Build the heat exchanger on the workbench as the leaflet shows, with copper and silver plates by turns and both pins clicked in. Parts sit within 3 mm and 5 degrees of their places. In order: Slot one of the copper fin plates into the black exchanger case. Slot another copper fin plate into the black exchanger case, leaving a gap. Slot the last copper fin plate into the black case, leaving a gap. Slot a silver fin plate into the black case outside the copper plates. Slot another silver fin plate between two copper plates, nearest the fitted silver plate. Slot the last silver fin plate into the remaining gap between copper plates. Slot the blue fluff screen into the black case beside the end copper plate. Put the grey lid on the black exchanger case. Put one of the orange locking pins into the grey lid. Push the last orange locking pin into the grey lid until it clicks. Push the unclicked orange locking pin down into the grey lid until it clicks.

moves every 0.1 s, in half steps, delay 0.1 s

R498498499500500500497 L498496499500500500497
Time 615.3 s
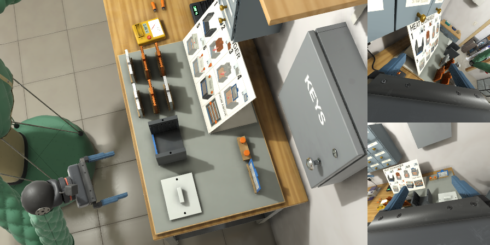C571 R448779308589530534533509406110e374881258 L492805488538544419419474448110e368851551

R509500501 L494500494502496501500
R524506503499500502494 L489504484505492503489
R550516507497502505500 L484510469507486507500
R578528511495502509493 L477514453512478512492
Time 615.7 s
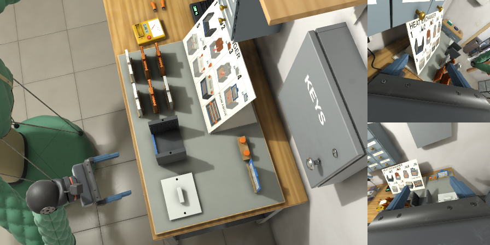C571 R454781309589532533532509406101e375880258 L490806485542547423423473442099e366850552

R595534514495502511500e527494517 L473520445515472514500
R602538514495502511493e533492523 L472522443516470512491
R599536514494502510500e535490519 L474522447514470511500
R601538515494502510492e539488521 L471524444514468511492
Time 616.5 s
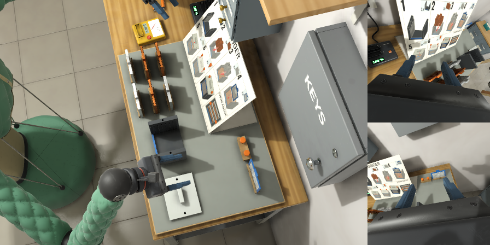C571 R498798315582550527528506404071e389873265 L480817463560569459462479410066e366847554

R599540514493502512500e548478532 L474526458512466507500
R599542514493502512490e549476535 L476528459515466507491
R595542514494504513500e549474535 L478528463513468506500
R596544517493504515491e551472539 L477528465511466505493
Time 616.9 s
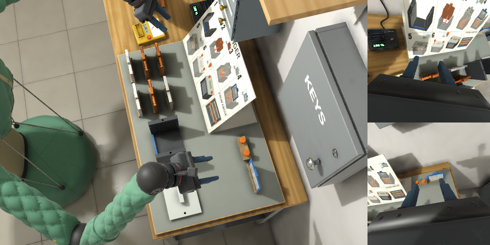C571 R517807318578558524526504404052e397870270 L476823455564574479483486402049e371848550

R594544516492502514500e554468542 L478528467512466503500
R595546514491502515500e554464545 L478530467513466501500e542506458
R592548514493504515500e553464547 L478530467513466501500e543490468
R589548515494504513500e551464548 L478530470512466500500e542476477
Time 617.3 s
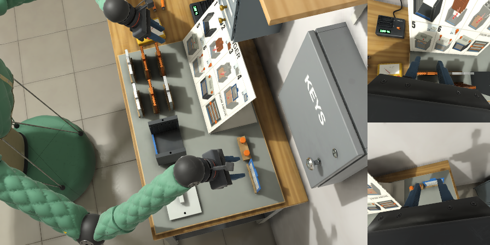C571 R538818321571568519524502403043e407863277 L472830448565576502509495401042e379850542

R574542513495502509500e541470544 L478532470509476501500e534472486
R552528511e528480534 L482530472504490500500e520472498
R527512505e517490522 L487518483e509480505
Re511496516 Le503492502
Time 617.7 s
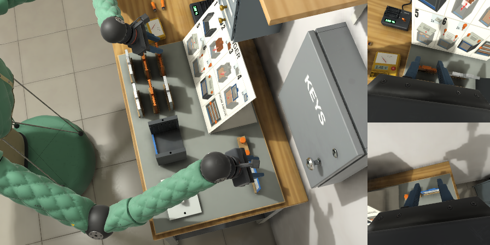C571 R553827323567572516523500403043e415857285 L468837442564575515523500403042e386843540

L496498500
hold
hold
hold
hold
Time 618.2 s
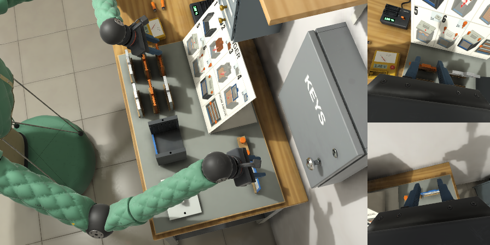C571 R553827323568572516523500403043e415857285 L468837442564576515523500403042e386843540

R496492502 L496496502
hold
hold
hold
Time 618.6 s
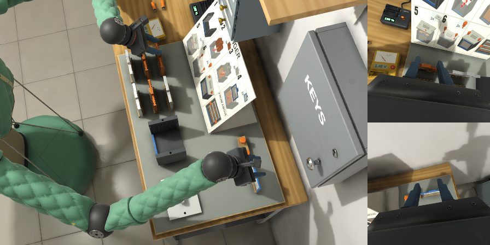C571 R553826323568572516523500403043e415857285 L468837442564576515523500403042e386843540

L498508499e501496503
L498520499e498490508
L497532501e495482516
L497538501e494480517
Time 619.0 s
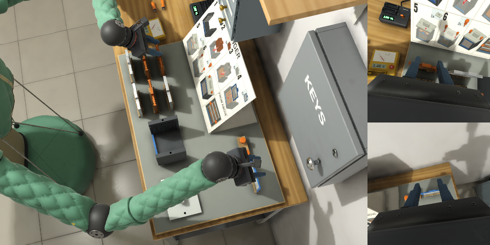C571 R553826323568572516523500403043e415857285 L468840442564576515523500403042e385841541

L498534503e496480514
L497524501e498484511
L497512501e500492504
Le501500498
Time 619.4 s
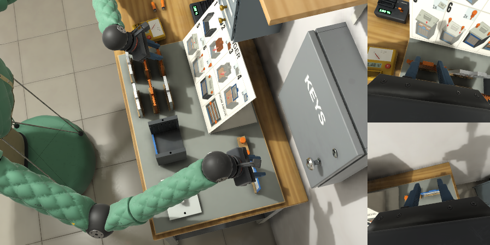C571 R553826323568572516523500403043e415857285 L468847442564576515523500403042e384837545

hold
hold
L497498501500498500478
hold
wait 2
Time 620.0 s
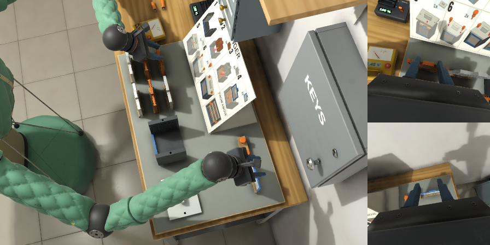C571 R553826323568572516523500403043e415857285 L468848442563576515524500403039e384837545

hold
hold
L497488501500500500492
L497470501
L499442497
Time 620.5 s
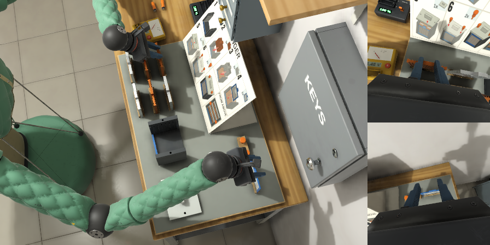C571 R553826323568572516523500403043e415857285 L468847442563576515524500403028e384836545

L499414490
L500396481
L503388472
L506396459501500498500e561452455
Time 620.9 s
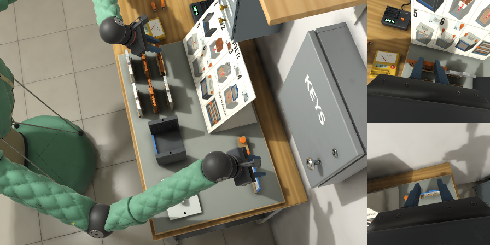C571 R553826323568572516523500403043e415857285 L468829439563576515523500403028e393828540

L509406444e566444447
L512426427503500499500e569424441
L514452408e568398443
L516476397502502501500e563384440
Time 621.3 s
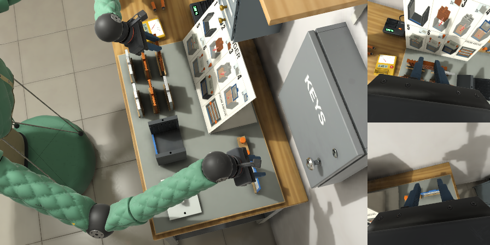C571 R553826323568572516523500403043e415857285 L471811426563576517524502403028e408810529

L517490393502502501500e558384432
L516496395e552388424
Re506496509 L516498395502500501500e547396416
L516500395e545432403
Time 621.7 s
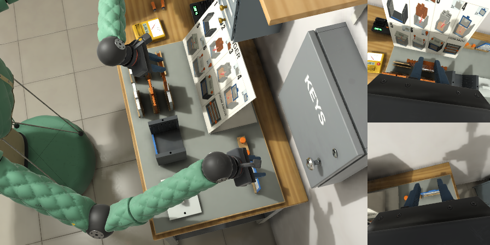C571 R553826323568572516523500403043e415857285 L475810406563576518523503403028e417791517

L517506396502502501500
L517512396e540502393
L517516396e533474393
L515518396501500498500e528472393
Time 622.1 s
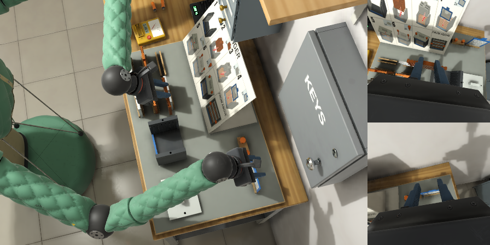C571 R553826323568572516523500403043e415857285 L479812380562576519523505403028e427778491

L514516401503500499500e525494395
L511514413e520512407
L508512437e512512430
L504506467500502500500e507516458
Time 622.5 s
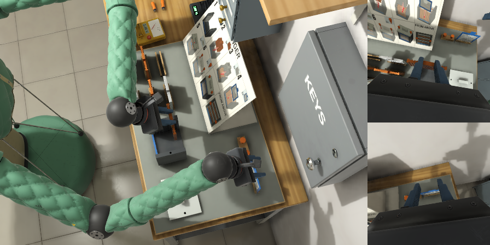C571 R553826323568572516523500403043e415857285 L483817359562576520523507403028e431776472

L501498491e503514483
Le502506489
hold
hold
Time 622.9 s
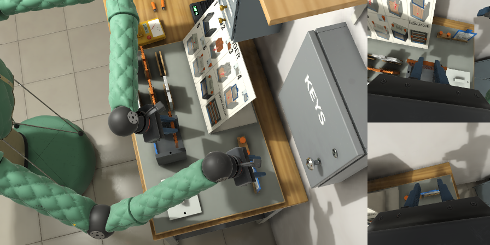C571 R553826323568572516523500403043e416857285 L483817357562576520522507403028e431777471

hold
L497504501500498500500
L496512502
L496514500498498499500
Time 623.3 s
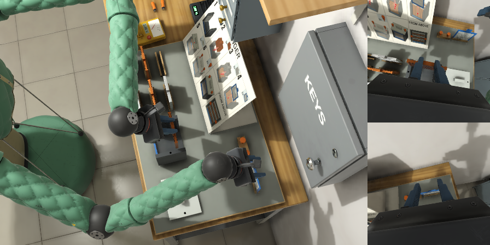C571 R553826323568572516523500403043e415857285 L483818356562576520523507403028e431777470

L497514498
L496516502495500497500
L495520509489500495500
L495528511488500497500
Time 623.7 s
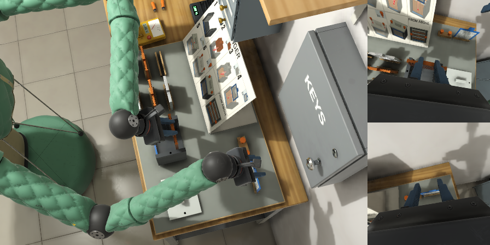C571 R553826323568572516523500403043e416857285 L483823357563575519524505403028e431781472

L496534507
L498554503
L496570502
L496574502498500499500
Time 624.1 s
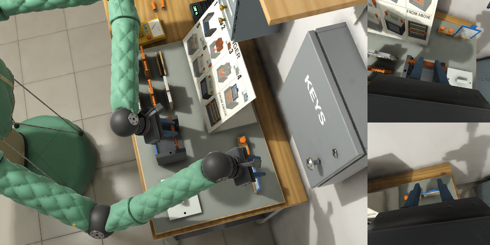C571 R553826323568572516523500403043e415857285 L483831358564575516524500403028e431786474

L496564502
L496542502
L497524501
L497506501
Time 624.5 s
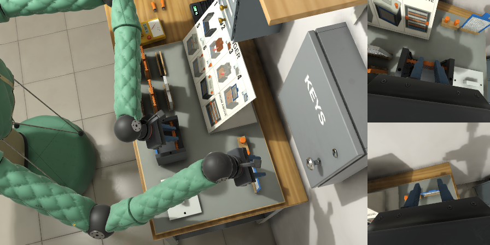C571 R553826323568572516523500403043e416857285 L483845358564575515524500403028e431794474

hold
L496498502
hold
L496498502499500502515
hold
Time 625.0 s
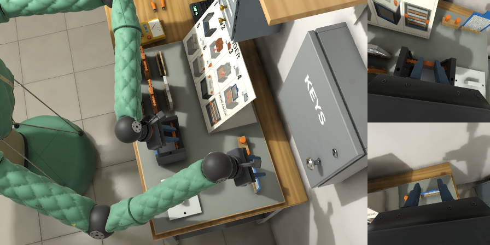C571 R553826323568572516523500403043e415857285 L483846358564575515524500403028e431795474

L497496501
L497496501500500500500
L497492501
L496482502
